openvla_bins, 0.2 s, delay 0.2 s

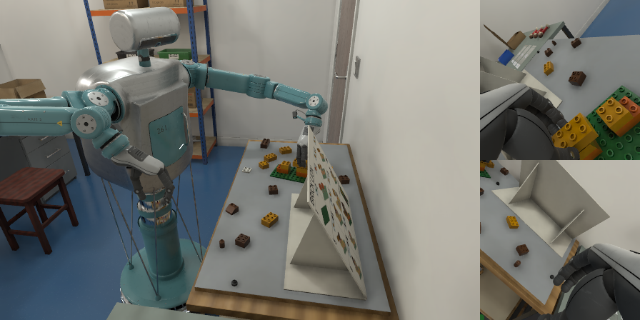R -211 88 778, 3 89 46, 98 5 -18, 43, tips 15 18 125, 21 76 125, 4 76 125. L 241 6 1210, 4 89 45, 42 -42 80, 26, tips 15 -26 124, 21 -67 125, 4 -68 124. Base. Camera 659, -4 -88 -47

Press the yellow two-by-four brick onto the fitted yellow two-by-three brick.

128 128 128 128 128 128 115 128 128 128 128 128 128 128 128 128 128 127 127 128 128 128 30 128 128 128 128 128 128 128 128 128 128 128 128
